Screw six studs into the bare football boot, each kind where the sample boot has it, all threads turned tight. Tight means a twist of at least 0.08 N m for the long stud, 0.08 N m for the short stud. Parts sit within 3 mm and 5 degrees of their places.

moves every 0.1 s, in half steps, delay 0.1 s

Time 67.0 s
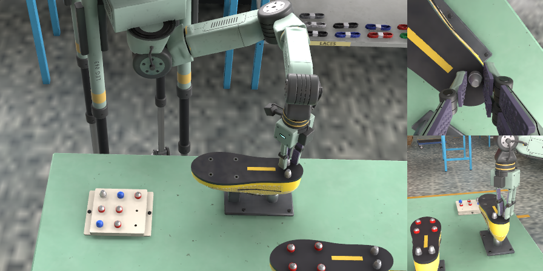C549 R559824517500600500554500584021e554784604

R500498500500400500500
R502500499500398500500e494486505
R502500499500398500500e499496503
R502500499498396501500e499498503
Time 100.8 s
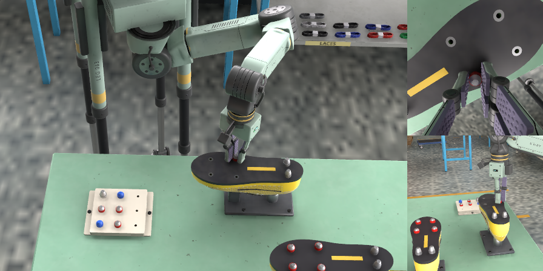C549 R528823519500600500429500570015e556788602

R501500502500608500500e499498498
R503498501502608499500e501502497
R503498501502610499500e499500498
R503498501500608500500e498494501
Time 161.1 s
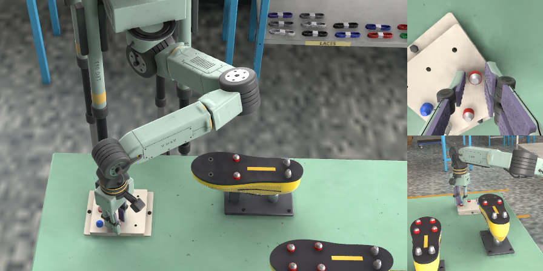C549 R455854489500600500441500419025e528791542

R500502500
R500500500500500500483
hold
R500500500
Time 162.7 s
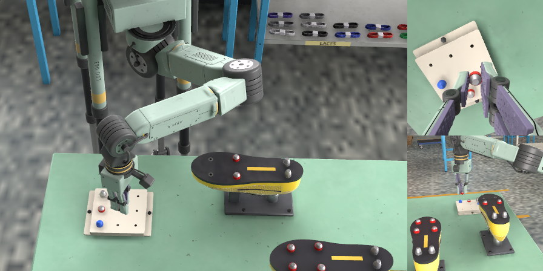C549 R460835491499600500461499408015e530786546

R564438535502460499500
R571444539502460499500
R576450540502460499500
R579456541500460500500e537482573
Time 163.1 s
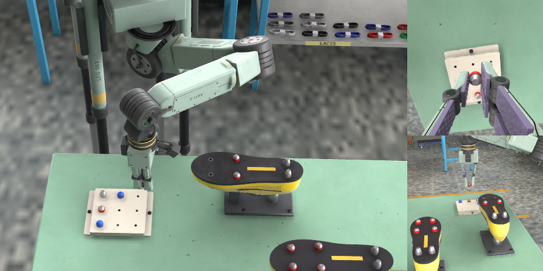C549 R476820500500600500492500400015e538777563

R581462542500460500500
R585468545502460499500
R583476546502460499500
R585482545502460499500
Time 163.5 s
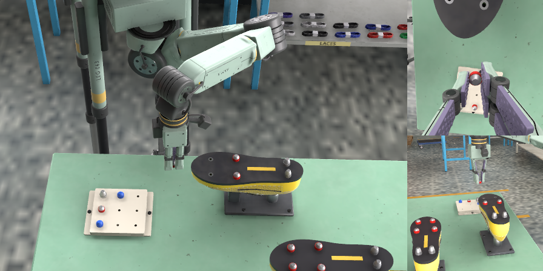C549 R493814509500600499522499402015e545774580

R586486547502460499500e521502579
R573498539502462499500
R561510532500462500500
R542518521500468500500
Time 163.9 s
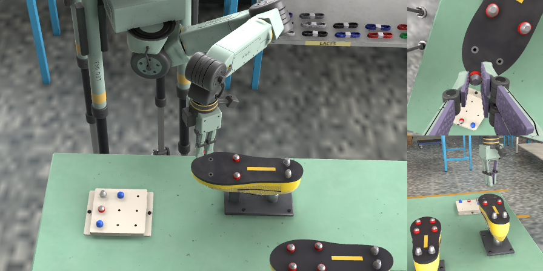C549 R507812517500600500545500411015e549775592

R523520511502476499500
R508512503502488499500
R503504501
hold
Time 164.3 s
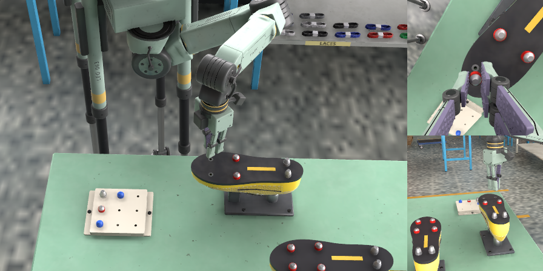C549 R512815519500600500558500419015e550775599

hold
R500512500500494500500
R500524500500488500500
R500530500500484500500
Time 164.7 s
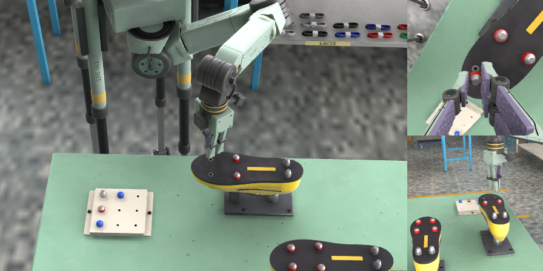C549 R512818519500600500561500421015e550775599

R500526500500484500500
R500520500
R500514500
R500510500
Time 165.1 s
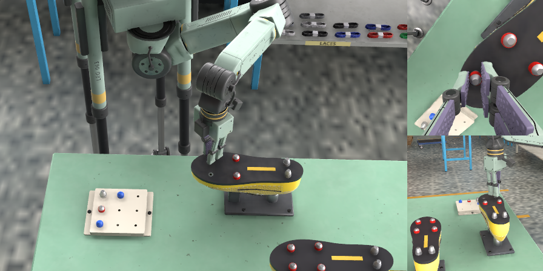C549 R512822519500600500567500426015e550776600

R500508500498504501500
R500504500498522501500
R500502500500544500500e514530488
R500502500500574500500
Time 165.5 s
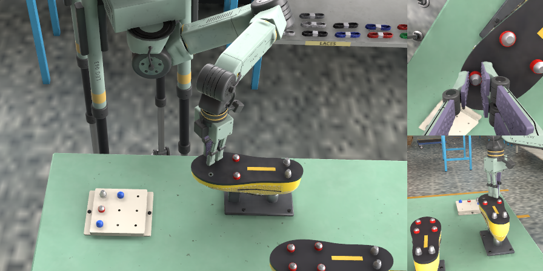C549 R512823519500600500559500419015e551777600

R500502500500596500500
R500502500500608500500
R500502500500610500500e513536482
R500502500500610500500e507522487
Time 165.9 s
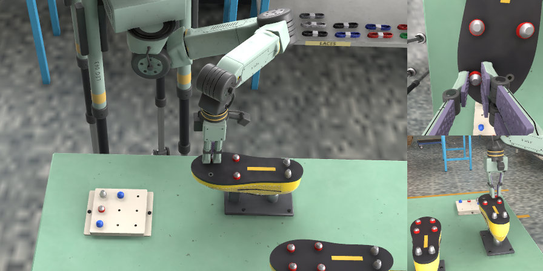C549 R512823519500600500485500401015e555788595

R500502500500608500500e502504499
R500502500500608500500e500502500
R500502500500608500500e500500500
R500502500500610500500e500500500
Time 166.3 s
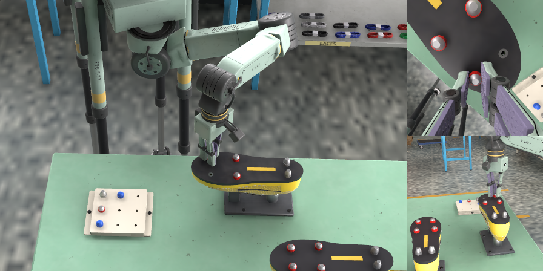C549 R512823519500600500425500434015e555788594

R500502500500608500500e501502497
R500502500500606500500e498496501
R500502500500608500500e500500500
R500502500500606500500e500502500
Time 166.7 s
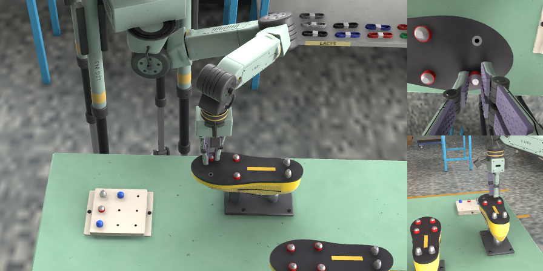C549 R512823519500600500400500505015e555788594

R500502500500610500500e500500500
R501502502500608500500e500504496
R501502502500608500500e498498501
R500502500500610500500e500500500
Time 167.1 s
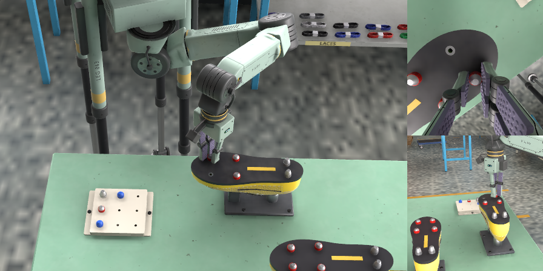C549 R512823519499600500442500581015e555788594

R500502500500606500500e500498500
R502500499499606498500e498496501
R503500501499608498500e500502500
R503500501500606500500e499498503
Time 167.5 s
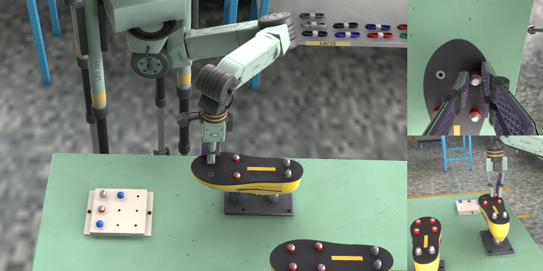C549 R512823519500600500516500599015e555788594

R502500499500606500500e500500500
R502500499500606500500e500500500
R502500499500608500500e501498502
R502500499499606498500e502504499
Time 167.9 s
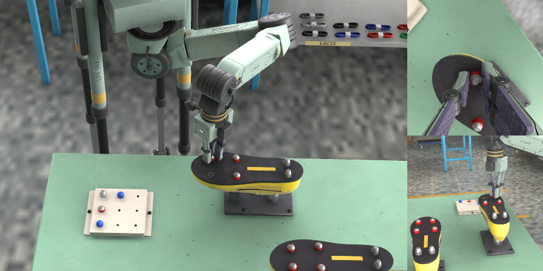C549 R512823519500600500581500559015e555788594

R502500499499608498500e502504499
R502500499500608500500e503510496
R502500499500600500500
R502500499500564500500
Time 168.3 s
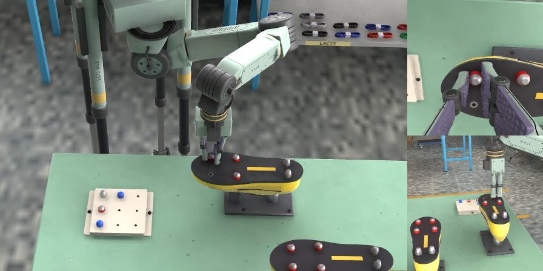C549 R512823519500600500599500486015e556791593

hold
hold
hold
R500500500500478500510
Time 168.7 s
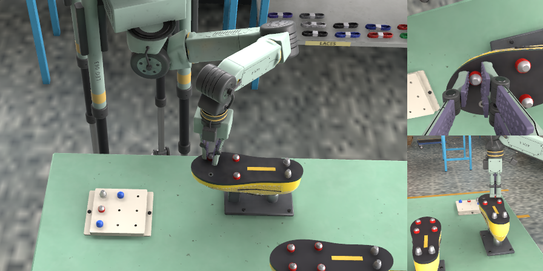C549 R512823519500600500597500476015e556792592

R500500500500450500506e495474516
R502500499500420500500
R502500499500402500500e485450528
R499500498500392500500
